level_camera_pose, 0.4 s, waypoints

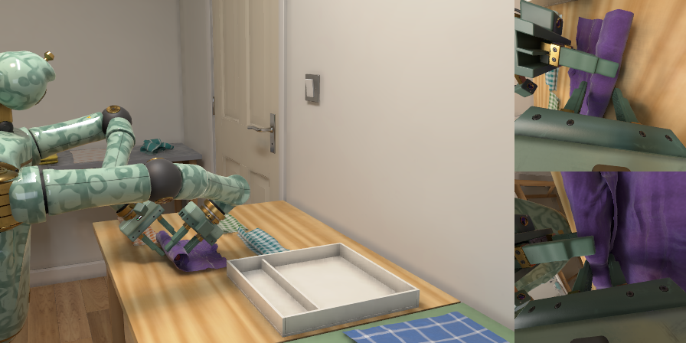R -212 484 1293, -70 68 -25, 62 74 26, 27. L -234 476 1331, 64 75 16, -70 65 -30, 47. Base. Camera 521, 0 21 98, 100 1 0
R447621573430568475562574526027 L442619583564575516430565470047 B500500500

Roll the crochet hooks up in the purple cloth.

R447621573430567475562574526024 L443621583
